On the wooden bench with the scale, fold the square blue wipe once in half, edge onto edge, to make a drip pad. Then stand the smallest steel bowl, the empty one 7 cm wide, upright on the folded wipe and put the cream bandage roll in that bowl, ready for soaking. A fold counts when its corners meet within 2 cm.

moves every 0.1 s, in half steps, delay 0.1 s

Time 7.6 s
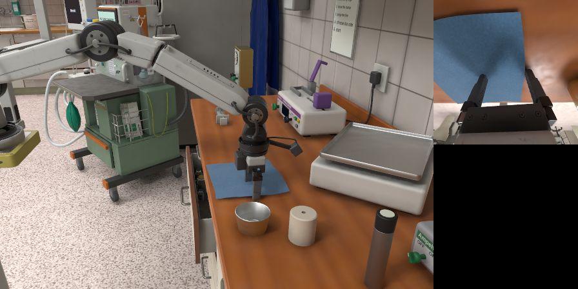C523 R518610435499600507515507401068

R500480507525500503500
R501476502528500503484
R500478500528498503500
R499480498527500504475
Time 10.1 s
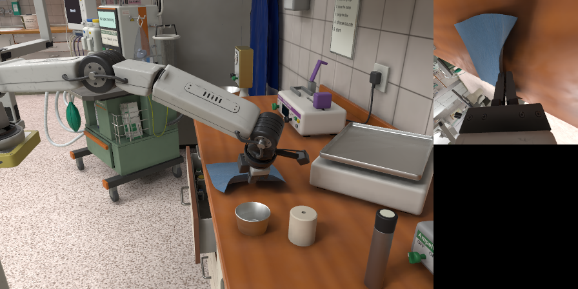C523 R518605437492583555512556418002

hold
hold
hold
hold
R501494497492500498500
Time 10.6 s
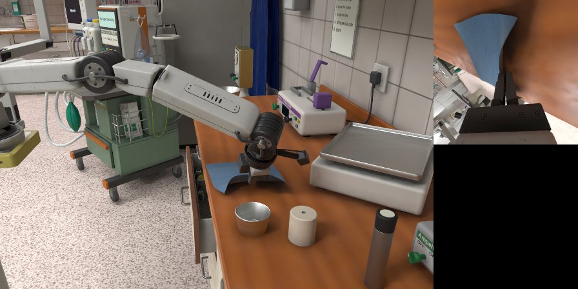C523 R518605437492583555512556418002

R501488497482500497500
R502480499473500496500
R500478500466500495500
R500478507463498495500
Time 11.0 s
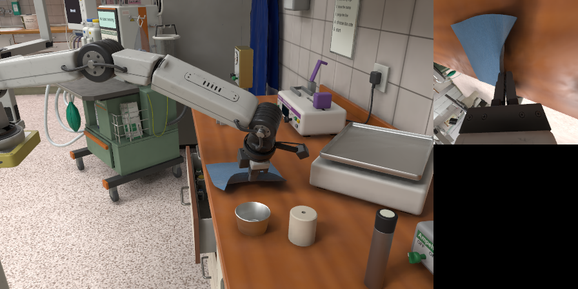C523 R518602436494590542514543411002

R499480513465498494500
R497482518465500494500
R497482521465500494500
R496480527463500495500
